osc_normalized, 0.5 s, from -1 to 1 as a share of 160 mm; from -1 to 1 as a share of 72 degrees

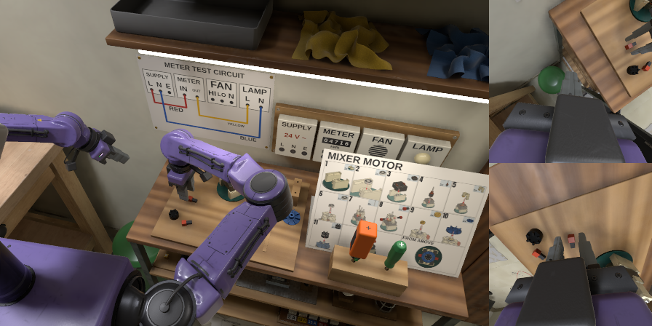R 517 -122 52, 0 0 -100, 98 -21 0, 30. L 560 84 127, 36 -40 -84, -75 -66 0, 0. Base. Camera -128 -403 947, 66 10 -74, 16 -99 0

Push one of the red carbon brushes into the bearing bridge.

[0.008, -0.001, -0.069, 0.000, 0.000, -0.035, 0.35, 0.000, 0.000, 0.000, 0.000, 0.000, 0.000, 1.00, 0.000, 0.000, 0.000]
